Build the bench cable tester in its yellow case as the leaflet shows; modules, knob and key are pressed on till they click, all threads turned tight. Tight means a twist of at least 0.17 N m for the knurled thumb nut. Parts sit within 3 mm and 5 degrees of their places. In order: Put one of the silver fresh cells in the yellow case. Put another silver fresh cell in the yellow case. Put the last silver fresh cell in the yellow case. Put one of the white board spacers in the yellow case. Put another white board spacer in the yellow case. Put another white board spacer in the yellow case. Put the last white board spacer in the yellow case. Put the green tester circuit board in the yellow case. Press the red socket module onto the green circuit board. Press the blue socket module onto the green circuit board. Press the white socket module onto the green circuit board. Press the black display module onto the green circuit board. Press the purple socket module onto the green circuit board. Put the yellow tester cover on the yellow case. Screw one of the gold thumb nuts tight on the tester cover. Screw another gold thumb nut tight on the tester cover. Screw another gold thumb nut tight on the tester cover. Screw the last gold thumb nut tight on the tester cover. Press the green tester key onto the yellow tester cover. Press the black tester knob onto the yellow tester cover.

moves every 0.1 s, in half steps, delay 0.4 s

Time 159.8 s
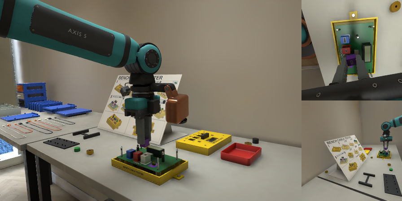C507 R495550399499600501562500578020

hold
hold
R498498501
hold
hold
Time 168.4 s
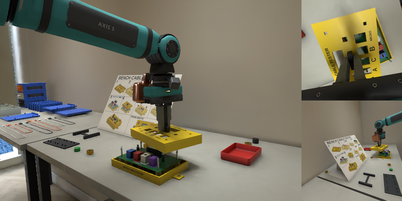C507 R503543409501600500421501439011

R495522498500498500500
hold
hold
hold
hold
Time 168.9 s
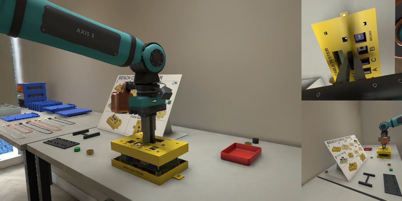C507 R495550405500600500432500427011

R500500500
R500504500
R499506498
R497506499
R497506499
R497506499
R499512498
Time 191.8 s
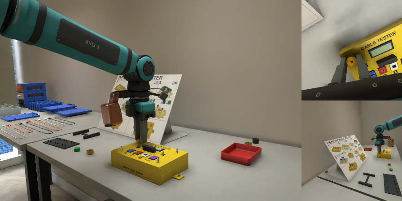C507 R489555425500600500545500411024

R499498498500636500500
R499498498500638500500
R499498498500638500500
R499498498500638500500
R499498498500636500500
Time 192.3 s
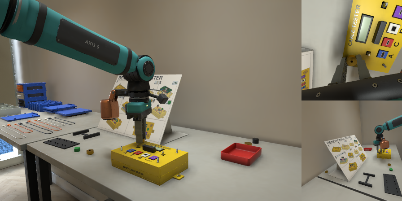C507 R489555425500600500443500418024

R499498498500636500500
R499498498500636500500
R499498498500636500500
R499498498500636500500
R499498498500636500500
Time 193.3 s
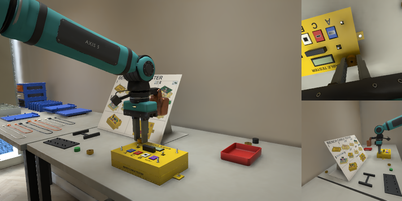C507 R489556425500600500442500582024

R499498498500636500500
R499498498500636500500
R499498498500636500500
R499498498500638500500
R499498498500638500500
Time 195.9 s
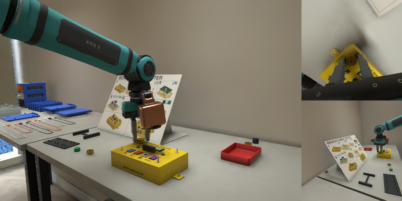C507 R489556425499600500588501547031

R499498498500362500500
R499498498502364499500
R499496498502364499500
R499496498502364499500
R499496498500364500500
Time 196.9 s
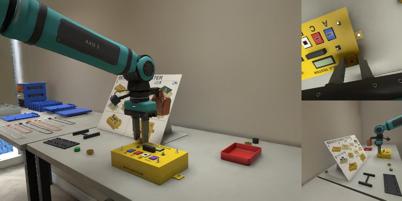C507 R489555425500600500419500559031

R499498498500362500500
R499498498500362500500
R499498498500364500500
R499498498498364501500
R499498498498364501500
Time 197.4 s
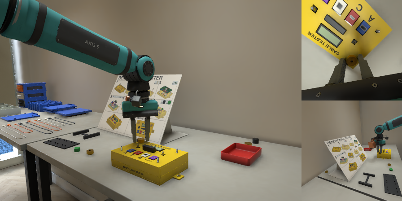C507 R489555425501600500407501463031

R500498500498364501500
R498498501500364500500
R498496501500364500500
R497496499500384500500
R499496498500426500500
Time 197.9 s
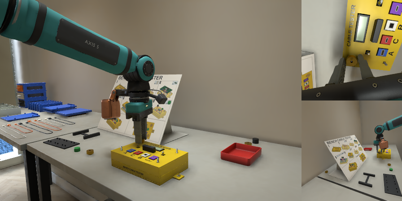C507 R489556425500600500482500402031

R499498498
R499498498500492500500
hold
hold
hold
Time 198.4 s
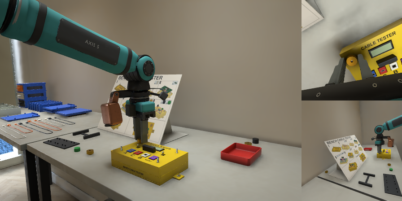C507 R489555425500600500559500420031

R499498498500516500485
R499498498500538500500
R499498498500576500500
R499498498500606500500
R499498498500628500493
R499498498500634500504
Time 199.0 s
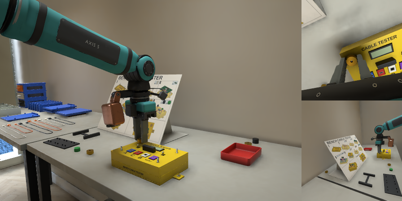C507 R489555425500600500557500418022

R499498498500636500500
R499498498500636500500
R499498498500638500500
R499498498500638500500
R499498498500638500500
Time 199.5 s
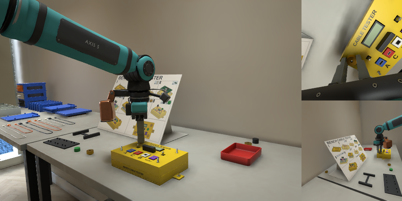C507 R489555425500600500470500405022

R499498498500636500500
R500498500500636500500
R500498500500636500500
R500498500500636500500
R500498500500636500500
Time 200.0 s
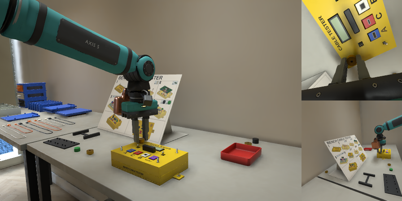C507 R489555425500600500406500465022

R500498500500638500500
R500498500500638500500
R500498500500638500500
R500498500500636500500
R502498499499636498500
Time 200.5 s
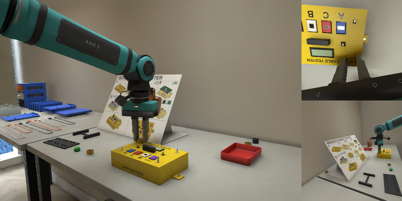C507 R489555425500600500420500560022

R501498497499636498500
R501498497500636500500
R501498497500636500500
R501498497500636500500
R501498497500638500500
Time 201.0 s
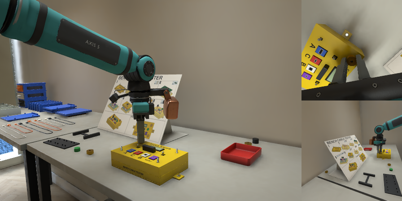C507 R489555425499600500509500600022

R499498498498638501500
R499498498498638501500
R499498498498636501500
R499498498500636500500
R499498498500616500500
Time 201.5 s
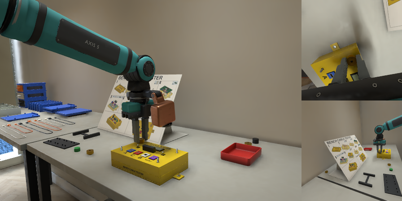C507 R489555425500600501589500545022

R499498498500574500500
hold
R499498498500508500500
hold
hold
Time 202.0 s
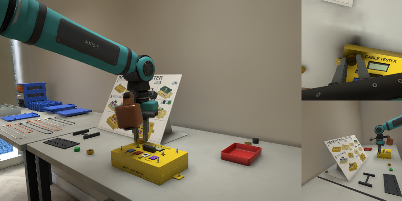C507 R489555425500600500588500453022

R499498498500484500510
R499498498500462500509
R499498498500424500500
R499498498500394500500
R499498498500372500500
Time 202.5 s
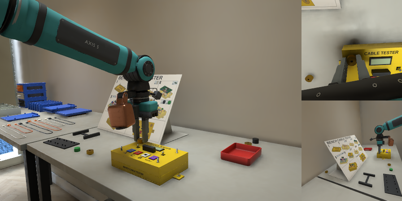C507 R489555425500600500585500448023

R499498498500364500500
R499498498500362500500
R497498499500362500500
R497498499500362500500
R497498499502362499500
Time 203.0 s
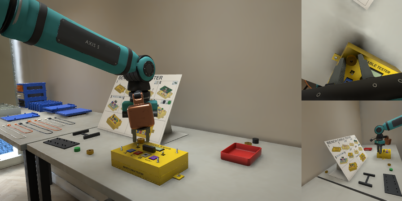C507 R489556425500600500598500519031

R499496498502362499500
R499496498502362499500
R499496498499362498500
R499498498499362498500
R499498498502362499500
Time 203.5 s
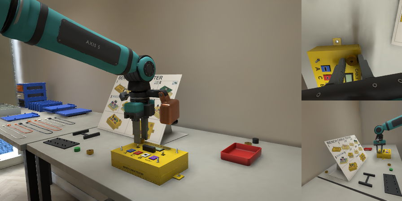C507 R489556425499600500535500594031

R499498498502362499500
R499498498500362500500
R499498498500362500500
R500498500500376500500
R500498500501418502500
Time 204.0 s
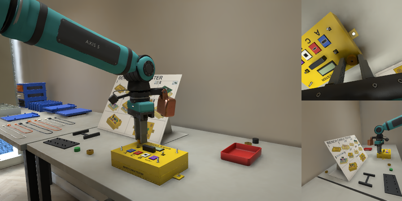C507 R489555425500600500439500579031

R497498499500460500500
hold
hold
R499496498
hold
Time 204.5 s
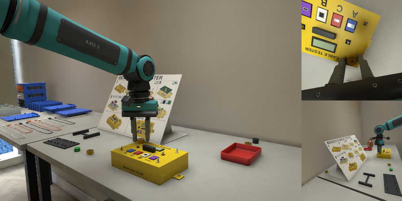C507 R489555425500600500401500514031

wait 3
R499496498500516500485
R499498498500538500500
R501498497500572500500
R501498497500598500500
R501498497500616500491
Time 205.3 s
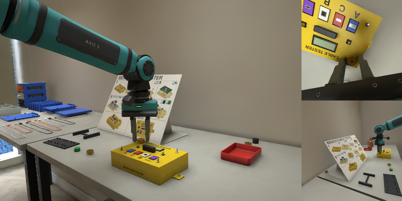C507 R489555425500600500401500515024

R501498497500622500500
R501496497500624500500
R501496497500626500500
R501496497500626500500
R501498497499626498500
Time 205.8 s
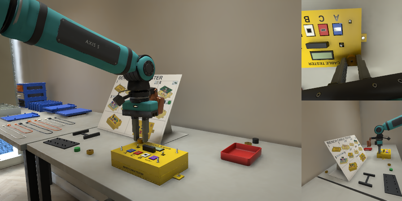C507 R489555425500600500426500567024

R501498497499624498500
R501498497499620498500
R499496498500586500500
hold
hold
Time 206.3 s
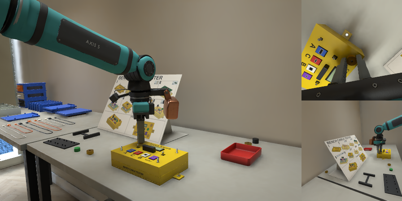C507 R489555425499600500508500600024

hold
R499498498500502500504
R499498498500508500500
R499498498500544500500
R499498498500588500500
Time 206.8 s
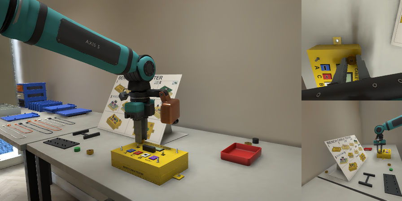C507 R489555425500600500551500586022

R500498500500622500500
R498496501500626500490
R498496501500592500490
hold
hold
hold
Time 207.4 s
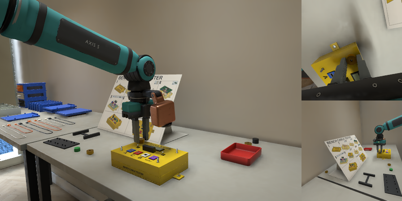C507 R489555425500600500590500544024

hold
R502498499500500500504
hold
hold
R500498500500500500510
R500498500500500500509
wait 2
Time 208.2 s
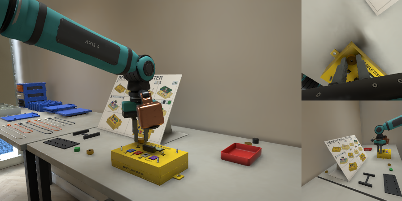C507 R489555425500600500597500524022

R499492498
R499482498
R493476498
R484474502500496500500
R470478504500482500505
R458482508500460500500
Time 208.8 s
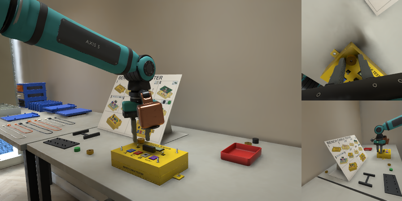C507 R489555425500600500597500524031

R450488509500436500500
R446492510500420500500
R445496511500414500500
R445496511502412499500
R444496509502412499500
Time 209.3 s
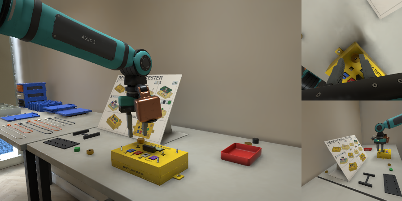C507 R484551426500600500593500537036

R444496509502410499500
R445498511500410500500
R446500510500410500500
R446498510500412500500
R446498508500412500500
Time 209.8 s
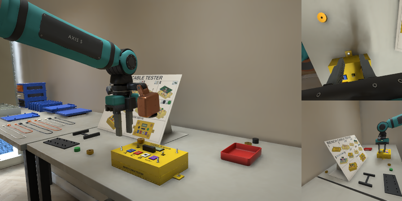C507 R473550428500600500553500585036

R445498511501412502500
R445500511501412502500
R446502510501412502500
R446504508500410500500
R446510508500412500500
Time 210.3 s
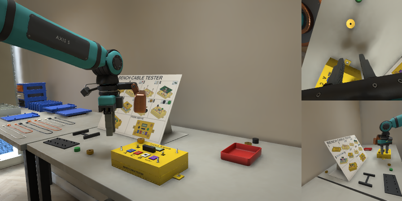C507 R461550431501600500489500599036

R448516510500416500500
R456526509503434501500
R466538506503456501500
R475544502501478502500
R485542501
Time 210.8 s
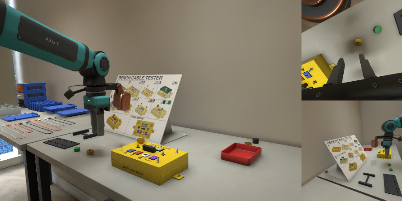C507 R450551433500600499431501572036

R494532500
hold
hold
hold
hold
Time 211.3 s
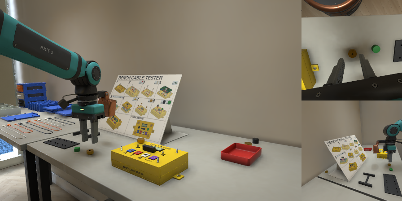C507 R444560435500600500414500551036

R499510498
R499522498
R499534498
R497534499
R497524499502502499500
R499510498502502499480
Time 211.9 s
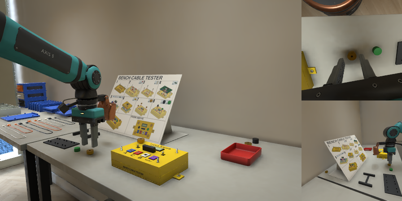C507 R444562435500600500414500551036

hold
R499498498
hold
hold
R499488498500500500492
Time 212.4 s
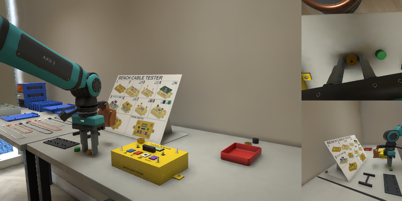C507 R444568435500600500415500552023

R499478498
R501460497
R507448495500498500500
R523436488500494500500
R540430480500486500500
R557436469500466500500
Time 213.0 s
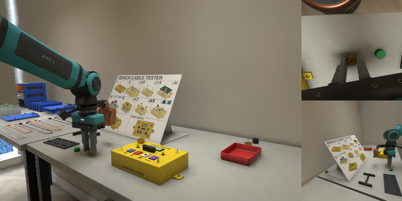C507 R444565435500600500415500552023

R570448463499442498500
R577464460499420498500
R581476459499410498500
R583486458499406498500
R585492458499406498500
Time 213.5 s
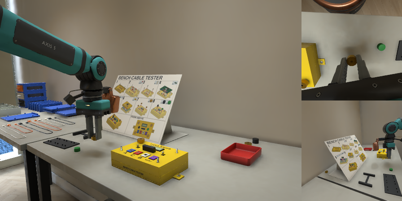C507 R452552430500600501407499537023

R585496458499406498500
R585496458500404500500
R585498458497404499500
R585498458497404499500
R585498458499406498500
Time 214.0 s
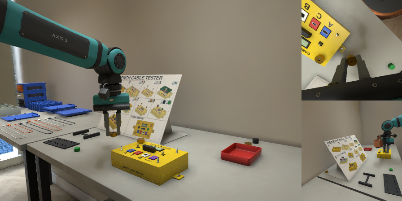C507 R470549422500600501405500470023

R583498458500406500500
R583498458499406498500
R583498458499404498500
R585498458499404498500
R585500459499406498500
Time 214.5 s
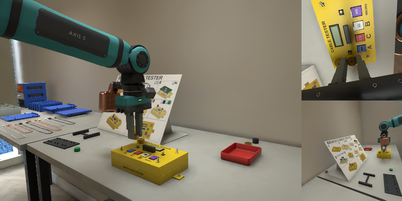C507 R488549413500600501446500416023

R583502458499412498500
R578504462499422498500
R562506470497446499500
R541508479497470499500
hold
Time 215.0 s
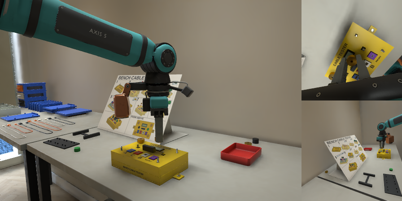C507 R508550404499600501519501402023

R505502496
hold
hold
hold
hold
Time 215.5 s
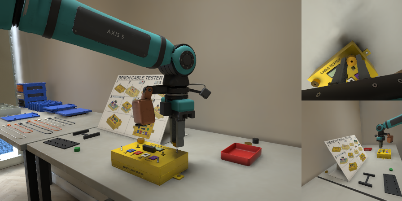C507 R515551400500600500537500407023

R498498501
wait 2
R498502501
R498504501
R498508501
R497506499
R497508499
R497508499
R497512499
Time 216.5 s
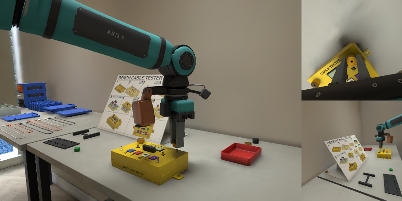C507 R515552401500600500537500407023

R497512499
hold
R498504501502502499500
R498502501500516500500
R498502501500538500500
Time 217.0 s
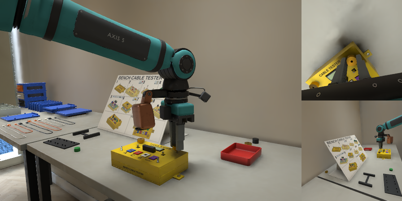C507 R515554401500600500537500407023

R498502501500574500500
R498502501500606500504
R498502501500626500500
R498502501502636499500
R498502501502638499500
